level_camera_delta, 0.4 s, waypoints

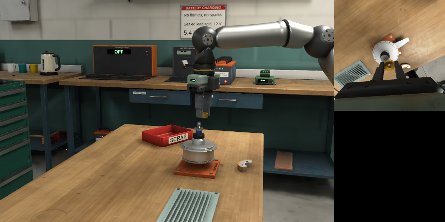R 112 227 1053, 0 100 0, 65 0 76, 28. Camera 406, 0 21 98, 100 0 0

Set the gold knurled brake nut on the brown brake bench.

R560545551500566499472
